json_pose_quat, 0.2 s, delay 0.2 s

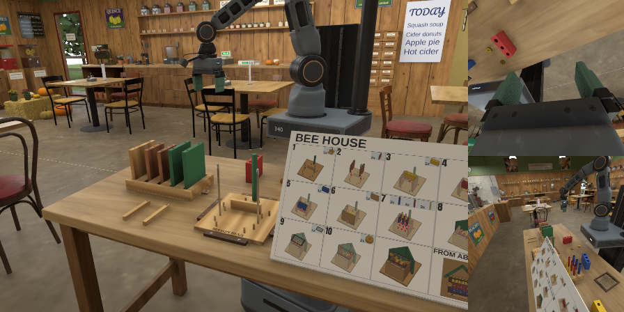R 329 -257 316, 0 0 -100, 0 -100 0, 94. Base. Camera 1210 562 468, -74 -59 -33, -62 78 -3
{"arm": {"position": [0.329, -0.257, 0.316], "rotation": [0.000, 1.000, 0.000, 0.000], "gripper": 0.094}, "base": [0.000, 0.000, 0.000]}

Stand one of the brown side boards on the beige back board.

{"arm": {"position": [0.364, -0.257, 0.300], "rotation": [0.000, 1.000, 0.020, 0.000], "gripper": 0.054}}
